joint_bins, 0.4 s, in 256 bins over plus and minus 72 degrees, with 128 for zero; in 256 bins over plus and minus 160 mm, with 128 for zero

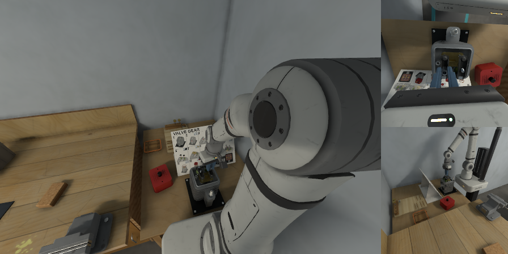R joints 8 -3 144 0 38 162, 335 -40 225, 0 0 -100, -18 98 0, 14. Torso joints 523. Base. Camera 6 132 785, 75 -16 -64, -21 -98 0

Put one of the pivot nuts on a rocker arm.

128 128 128 128 127 133 61 128 128 128 128
